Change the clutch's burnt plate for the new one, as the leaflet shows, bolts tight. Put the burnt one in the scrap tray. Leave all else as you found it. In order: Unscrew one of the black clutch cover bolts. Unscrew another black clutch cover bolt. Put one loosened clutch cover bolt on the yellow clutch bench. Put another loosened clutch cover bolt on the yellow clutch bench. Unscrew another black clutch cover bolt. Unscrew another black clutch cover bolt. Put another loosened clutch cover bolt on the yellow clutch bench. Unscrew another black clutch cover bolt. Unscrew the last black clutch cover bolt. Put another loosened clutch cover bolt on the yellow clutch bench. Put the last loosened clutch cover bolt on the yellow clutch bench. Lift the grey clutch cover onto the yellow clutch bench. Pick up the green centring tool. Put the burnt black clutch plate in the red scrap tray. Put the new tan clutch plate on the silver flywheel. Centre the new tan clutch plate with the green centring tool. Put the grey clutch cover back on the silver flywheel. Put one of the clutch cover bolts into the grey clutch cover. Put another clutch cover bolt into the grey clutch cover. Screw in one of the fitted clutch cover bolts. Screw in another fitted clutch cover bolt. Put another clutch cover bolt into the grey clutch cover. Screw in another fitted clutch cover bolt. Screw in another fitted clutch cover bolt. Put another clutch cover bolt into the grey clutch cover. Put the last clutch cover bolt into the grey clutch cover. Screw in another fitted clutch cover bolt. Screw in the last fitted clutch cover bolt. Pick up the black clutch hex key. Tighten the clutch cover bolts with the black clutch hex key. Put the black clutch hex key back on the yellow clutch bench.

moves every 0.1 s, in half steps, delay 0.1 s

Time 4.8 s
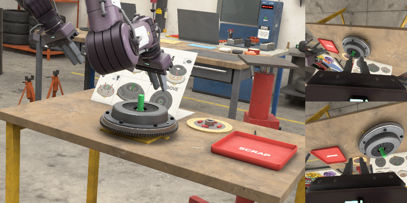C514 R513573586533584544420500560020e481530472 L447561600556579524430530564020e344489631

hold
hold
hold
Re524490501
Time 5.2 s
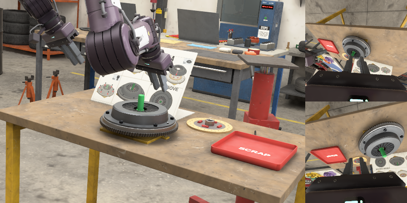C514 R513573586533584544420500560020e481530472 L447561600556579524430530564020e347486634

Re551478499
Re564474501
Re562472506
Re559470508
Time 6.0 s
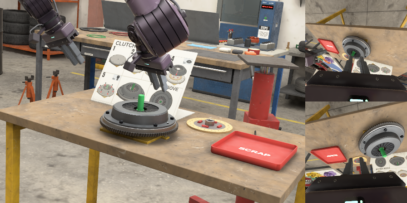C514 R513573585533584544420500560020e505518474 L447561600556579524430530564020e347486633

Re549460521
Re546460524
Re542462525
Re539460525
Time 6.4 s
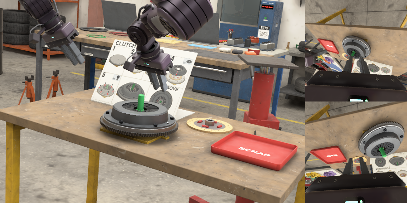C514 R513573586533584544420500560020e518506479 L447561600556579524430530564020e347486633

Re536460527
Re532462528
Re532460528
Re527460529
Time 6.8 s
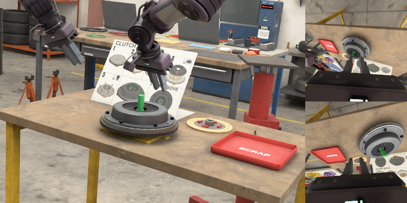C514 R513573586533584544420500560020e524499483 L447561600556579524430530564020e347486633

Re523462530
Re521462532
Re520460533
Re518460534
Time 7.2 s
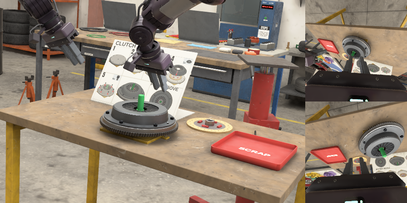C514 R513573586533584544420500560020e531488491 L447561600556579524430530564020e347486633

Re515460537
Re514458538
Re509460539
Re506474526
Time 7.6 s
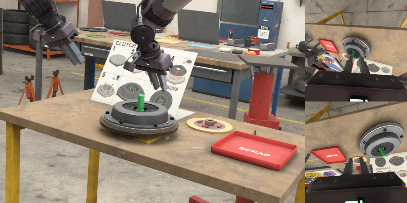C514 R513573586533584544420500560020e533481497 L447561600556579524430530564020e347486633

hold
R497500497
hold
hold
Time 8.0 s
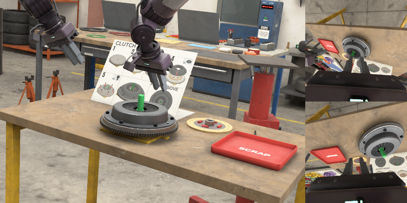C514 R513574585533584544420500560020e534478500 L447561600556579524430530564020e347486633

B502500500
B508501502
B517503505
B527505508
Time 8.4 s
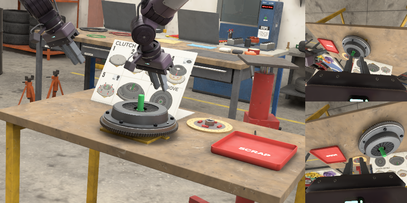C514 R514573589533584544420500560020e536478504 L448561602556579525429530564020e348486636

B535507509
B540507511
B544508512
B545508512
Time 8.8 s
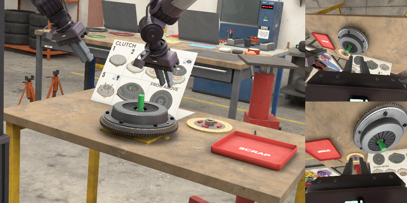C514 R520574609531584545418500557020e544478525 L454561621555579526427530562020e352486650

B543508511
B538507511
B532506509
B524504507
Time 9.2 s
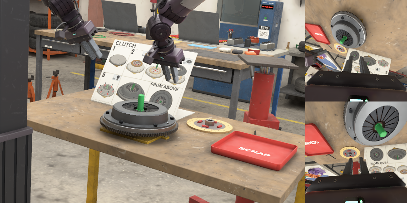C514 R525574629530584546416500554020e551478544 L458561638554579528425530559020e355486664

B515503504
B506501502
hold
hold
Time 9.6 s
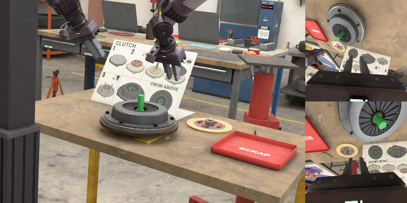C514 R526573633529584546416500554020e553478549 L459561642554579529425530559020e356486667

hold
hold
hold
hold
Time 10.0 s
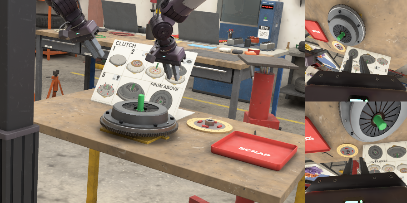C514 R526573633529584546416500554020e553478549 L459561641554579529425530559020e356486667

hold
hold
hold
R495496493498486501500 L504500499498508501500
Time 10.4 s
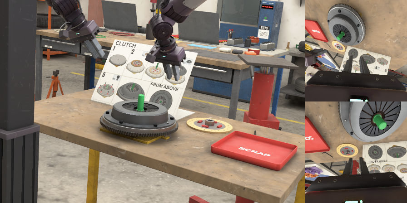C514 R526573633529584546416500554020e553478549 L459561642554579529425530559020e356486667

R490494490497470502500 L510500503498518504500
R485490482492446503500 L516500506497530507500
R480488475490426503500 L522500504497544510500
R478486472487416502500e505466465 L525498504498554514500
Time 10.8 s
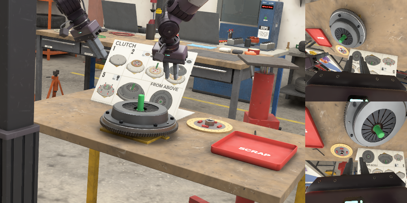C514 R523572630513586549403500525020e554474543 L462561643555581518435529571020e357484668

R479488471484410499500e504468488 L523498505498562518500
R482490471486408498500e502472503 L522500507498564518500
R482490471487408495500 L520500508500566517500
R485488472489408491500 L517498507504566517500
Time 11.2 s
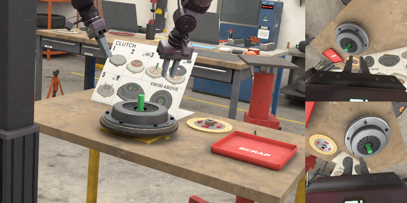C514 R519570624483591537409500458020e555467538 L468561644546588492472523593020e365479672

R485490469489408491500 L515498507506566515500e577472519
R487490468489410488500e500472559 L515498507509566516500
R489490471492410486500e496468564 L513498508510566515500
R493490473497408485500e491474560 L514498510512566514500
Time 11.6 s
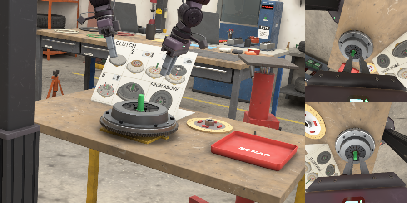C514 R516567617472596510467500406020e555460550 L472561646524594477526516595020e386472677

R493490473498408484500e491488550 L514498512514566510500
R493488473501408484500 L514498512516566508500
R493488473502408486500 L516498513516566508500
R494488475505408487500e492488530 L518498515516566506500
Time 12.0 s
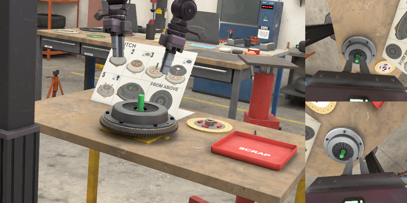C514 R515565611482598494537501407020e553456558 L476561649506598480569510572020e404465675

R493488476508410487500e494492519 L519498516518564502500
R493488476509410489500e497500507 L523498518519564499500
R493488476510410490500e503502493 L524496520516564498500
R491486477513412494500e505502482 L523496518515558497500
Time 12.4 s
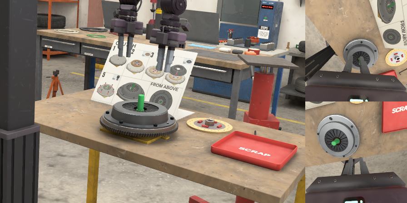C514 R514563606496600493588500453020e553456559 L481561654498600492595504530020e416459670

R489486478512420496500e506506474 L523498515514550495500
R489490481509440499500e506506474 L516498513509534496500
R491492487506462498500 L511496509506520498500
R494494495503480500500 L503498505502510499500
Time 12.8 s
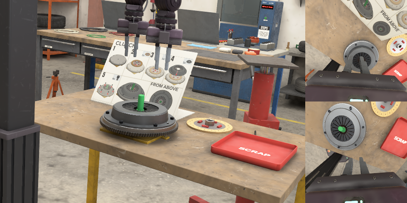C514 R512561602500600500600500499020e554456553 L486560656500600500600500503020e421456668

hold
R497498500500500500500
R497498500
hold
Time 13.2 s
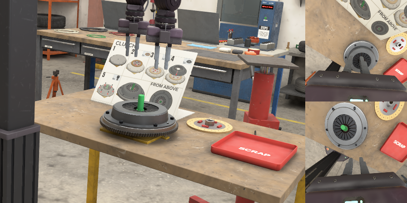C514 R512560602500600500600500502020e554456552 L486560657500600499600500501020e421456668

hold
L494498499
hold
hold
hold
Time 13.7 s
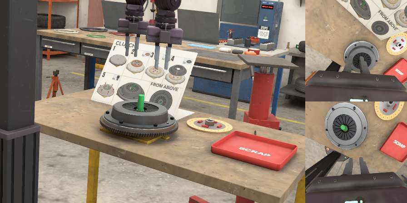C514 R512560602500600500600500502020e554456552 L486560657500600500600500501020e421456668

R497502500 L496502498
R497512500e500516503 L496512498e505512497
R496526498e500530503 L496526498e505528497
R496538498e500540503 L497538500e503542498
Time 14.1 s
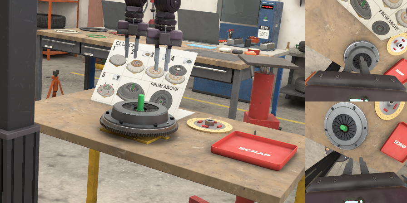C514 R512564602500600500600500502020e554460552 L486564657500600500600500501020e421459668

R497548500e499546506 L498548501e504550499
R497548500e500546507 L497548500e503550498
R497542500e499542506 L497542500e503544498
R496542498e500544503 L496542498e503544498
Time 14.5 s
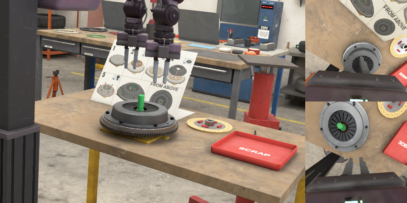C514 R512573602500600500600500502020e554467553 L486573657500600499600500501020e421467668

R496542498e500546503 L496542498e503546498
R497542500e500544503 L496542498e503546498
R497542500e500544503 L497542500e503546498
R497542500e500544503 L497542500e503546498
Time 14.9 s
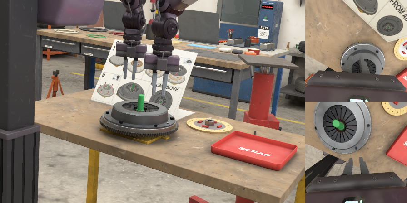C514 R512585602500600500600500502020e554479553 L486585657500600500600500501020e421479667

R499538498e500544500 L497538500e502544499
R499528498e499536498 L497528500e500538500
R497512500e500520500 L497514500
L496502498
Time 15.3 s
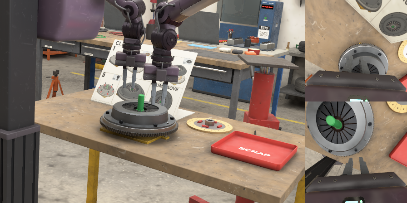C514 R512591602500600500600500502020e554486552 L486591657500600499600500501020e421486668

hold
hold
hold
R497512502500504500500 L498510501502504499500
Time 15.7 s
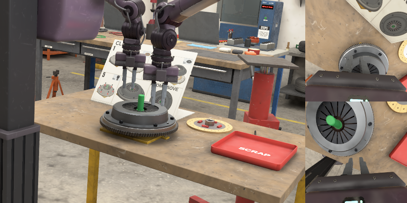C514 R512591602500600500600500502020e554487552 L486591657500600500600500501020e421486668

R497524502500510500500 L497524502502510499500
R496540505500520500500 L495542503500520500500
R497554507500528500500 L495554503500528500500
R496558505502528499500 L497558502500528500500
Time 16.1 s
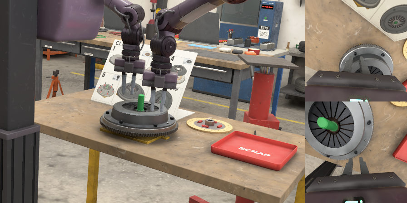C514 R512600603500600500599500487020e554492556 L486600657500600500599500487020e423490667

R497554502502526499480 L496554501502526499480
R497540500500518500500 L494538499502518499500
R496524498 L496524498
R497510500502488499500 L497510500500486500500
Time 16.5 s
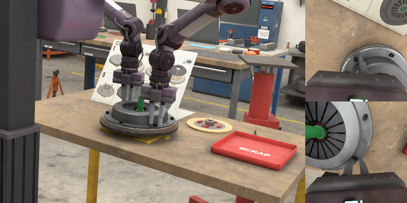C514 R512609604500600500597500474013e553497558 L485608658500600500597500474012e425494666

R499506498500466500500e500508500 L497506500500464500500
R500506497497434500500 L494506499499436498500
R502506499497408500500e498502504 L494506499499410498500e484530509
R503506500500394500500e499506498 L493506497500394500500
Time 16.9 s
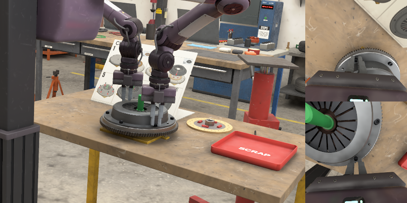C514 R513609604501600500598499520012e553497558 L485608658500600500598500519010e423499667

R503506500500388500500 L493506497500386500500
R504506502500390500500e498506501 L495506496500388500500
R504506502499398498510 L497506495500398500510
R502506503499424498509 L497506495499424498500
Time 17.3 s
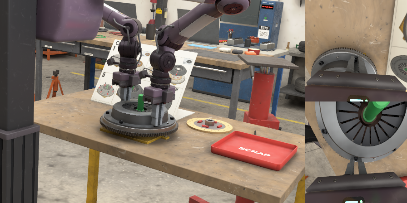C514 R513609604500600500560500580012e553497558 L484608657500600501560500580010e420505668

R501506502500454500500 L498506497499452498500
R500504500500490500500 L499506498500490500500
R498498497500526500500 L500506500500528500500e510490498
R497498495500564500500 L500504503500562500500
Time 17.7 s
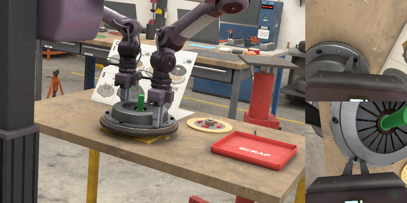C514 R514610605500600500544500590021e553497559 L484609657500600500545500589020e418507668

R495498493500592500500 L500498503500590500500
R494498495500606500500 L500496500500606500500
R492498496500610500500 L501496502502610499500e524464493
R492498499502608499500 L501498502500608500500
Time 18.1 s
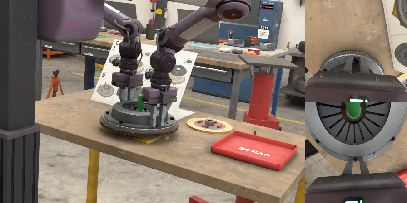C514 R513609604500600500594500533021e553501555 L485609657500600500594500534020e422501667

R492498499500600500480 L503498500500600500480
R494500499500574500500 L502498499500574500500
R497500500499546498500 L500498500500546500500
R497498500500508500500 L497500500500508500500
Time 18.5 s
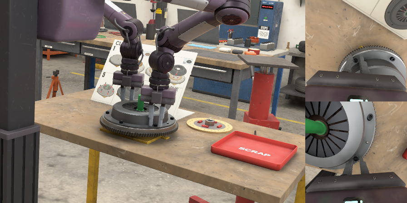C514 R512610604500600500597500477013e553504554 L485609658499600500597501476013e425496665

R500498500502472499500e499490508 L497500500500470497500
R500498500502436499500 L496500501500434497500
R503498500499408498500 L494500499499410498500e483526507
R504498502499394498500 L493500497499394498500
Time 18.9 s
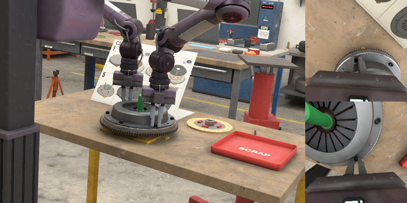C514 R512610604500600500599500511012e553502554 L485609658500600500599500511012e424498666

R504498502500390500500 L493500497502388499500
R502498503500392500500e499480516 L495500496500390500500
R502498503500400500510 L495500496499400498510
R501498504500424500509 L497500495499426498508
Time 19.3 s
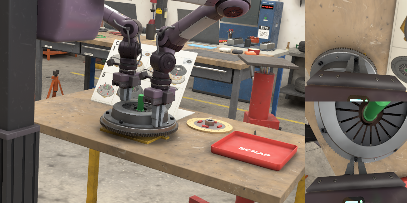C514 R514609604500600500552500586012e553498558 L484609657500600500552500586012e418507668

R500498503500452500500 L498500497500452500500e500512497
R499498498500476500500 L499500498500476500500
hold
R497498500 L496498498
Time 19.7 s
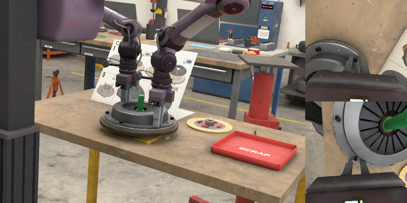C514 R514609605500600500531500595021e553497558 L484609657500600500531500595020e418508668

hold
hold
hold
hold
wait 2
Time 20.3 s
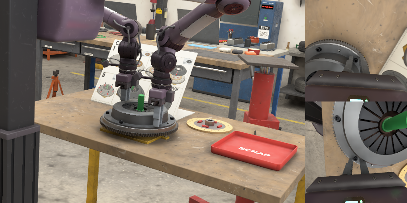C514 R514609605500600500531500595021e553497558 L484609657500600500532500595020e418508668

L498498501
R496498501
hold
hold
R496498498500516500500 L496500501500516500500
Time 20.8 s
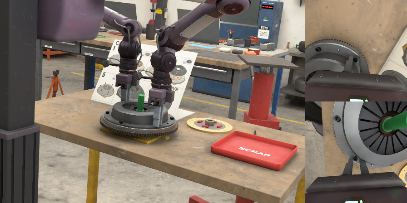C514 R514609605500600500531500595020e553497559 L484609657500600500532500595020e418508668

R496498498500538500500 L496500501500536500500
R495500496500566500500 L498498501500564500500
R494500495502590499500 L501498502500590500500e519472496
R494498495500604500500e499512496 L502498503500606500500
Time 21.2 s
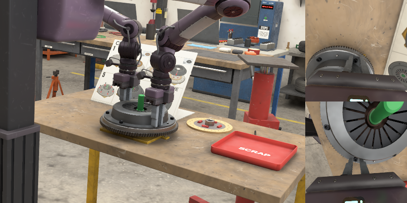C514 R513609604500600500572500570021e553500556 L484609657500600500572500570020e420504668

R495498496500612500500 L502498503500612500500
R493500497500610500500 L503498500500608500500
R492500499500600500480 L503498500500598500480
R493498500500574500500 L502498499499576498500
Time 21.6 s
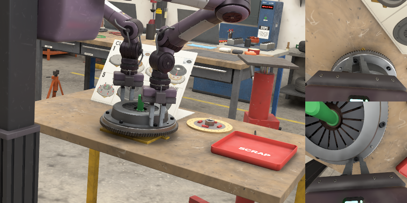C514 R512609604500600500600500504021e553502555 L485609658499600500600501504020e423499666

R496498498499544498500 L499498498499546498500e508484494
R497498500500508497500 L496498498500506500500
R497498500500472500500 L496498501502470499500
R500498500500436500500 L494500499500436497500
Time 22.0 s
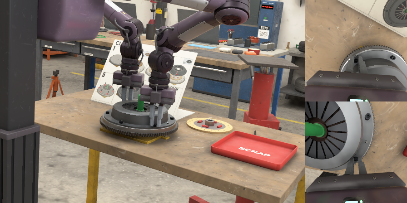C514 R512609604501600500598499481012e553504554 L485609658500600500598500482012e425496665

R501498502500408500500e501482512 L494498499500410500500
R501498502500394500500 L493500497500394500500
R502498503500388500500 L495500496500386497500e482532505
R501498504500392500500 L497500495500390497500
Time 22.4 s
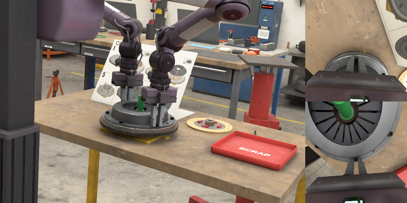C514 R513609604500600500586500550012e553501556 L484609658499600500587500550012e421502667

R501498504500402500510 L497500495499400498510
R501498504500426500508e495484518 L499500496499424498508
R500498503500452500500 L500500497502452499500
R500498503500476500500 L502500499502476499500
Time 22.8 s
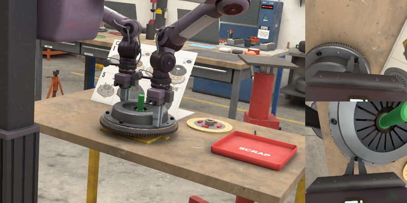C514 R514609605500600500534500594016e553497559 L484609657500600501535499594020e418508668

R498498501 L497500500499492498500
hold
L497498500500500500500
L497498500
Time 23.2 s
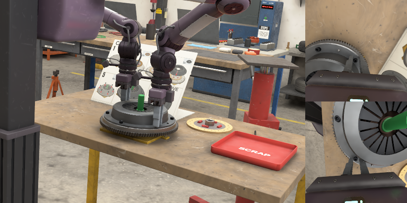C514 R514609605500600500532500595020e553497559 L484609657500600500531500595020e418509668

hold
hold
R496498498500516500500 L497498500500516500500
R496498498500536500500 L498498501500538500500
R497500495500564500500 L500498503500566500500
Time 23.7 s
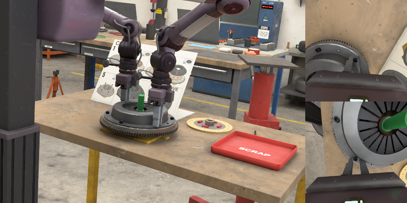C514 R514609605500600500537500593020e553497559 L484609657500600500536500593020e418508668

R495500493500590500500 L501500502500590500500e515470497
R494498495502606499500 L501498502500606500500
R492498496502612499500 L501498502500612500500
R493498497500610500500e499514496 L503498500500608500500
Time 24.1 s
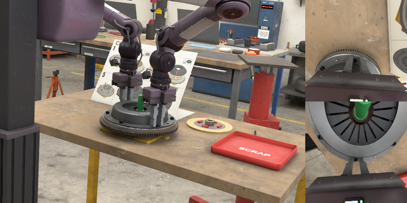C514 R513609604500600500585500553020e553501556 L484609658500600500585500553020e421503667

R493498500500600500480 L501498502500598500480
R493500500500574500500 L500498500500574500500e520476491
R496500498500544500500 L499498498500546500500
R497498500500508500500 L499498498500508500500
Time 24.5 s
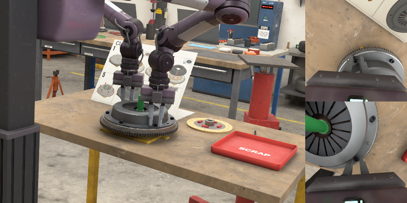C514 R512609604500600500599500483015e553504554 L485609658500600500599500484020e425496666

R497498500500472500500 L494498499499470498500
R499498498500436500500e500484510 L496498498500436497500
R500498500500410500500 L493498497502410499500
R501498502500394500500 L495500496500394497500
